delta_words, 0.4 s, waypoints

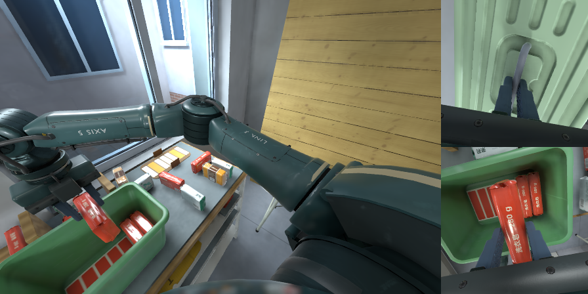R -317 323 202, 3 100 2, 58 -3 82, 36. L -602 309 -103, -20 97 14, 79 24 -56, 9. Base. Camera 609, 0 58 81, 100 0 0

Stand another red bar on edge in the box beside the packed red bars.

R right 1 down 134 close 36 L up 1 close 9 B500500500
